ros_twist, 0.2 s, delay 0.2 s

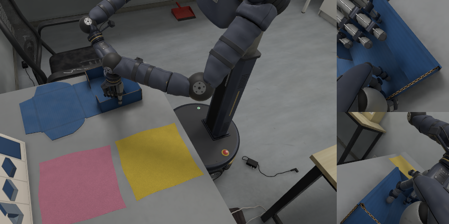R 485 -90 858, -11 29 -95, -34 89 31, 96, tips 15 -12 122, 24 66 125, 4 154 102, -18 145 98, -38 123 85. L 511 85 837, -5 41 -91, -13 90 41, 11, tips 12 -45 122, 13 -99 124, 6 -44 74, -10 -40 66, -22 -39 60. Base. Camera 621 798 1633, -27 -58 -77, -93 36 6

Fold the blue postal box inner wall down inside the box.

right_twist: {linear: {x: -0.002, y: 0.001, z: -0.003}, angular: {x: -0.02, y: 0.01, z: -0.01}}
right_gripper: {position: 0.096}
right_thumb: {thumb_x: 0.000, thumb_y: 0.000, thumb_z: 0.000}
right_index: {index_x: 0.000, index_y: 0.000, index_z: 0.000}
right_middle: {middle_x: 0.000, middle_y: 0.000, middle_z: 0.000}
right_ring: {ring_x: 0.000, ring_y: 0.000, ring_z: 0.000}
right_little: {little_x: 0.000, little_y: 0.000, little_z: 0.000}
left_twist: {linear: {x: 0.000, y: 0.000, z: 0.000}, angular: {x: 0.00, y: 0.00, z: 0.00}}
left_gripper: {position: 0.008}
left_thumb: {thumb_x: 0.000, thumb_y: 0.000, thumb_z: 0.000}
left_index: {index_x: 0.000, index_y: 0.000, index_z: 0.000}
left_middle: {middle_x: 0.000, middle_y: 0.000, middle_z: 0.000}
left_ring: {ring_x: 0.000, ring_y: 0.000, ring_z: 0.000}
left_little: {little_x: 0.000, little_y: 0.000, little_z: 0.000}
cmd_vel: {linear: {x: 0.000, y: 0.000}, angular: {z: 0.00}}
